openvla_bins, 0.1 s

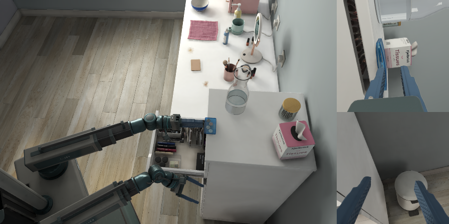R 140 379 1306, 80 47 37, -34 87 -35, 67. L 150 55 1325, 98 3 -17, -13 -55 -83, 23. Camera 1470, -7 -55 -83

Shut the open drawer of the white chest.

128 128 128 128 128 128 215 135 128 127 128 128 128 74
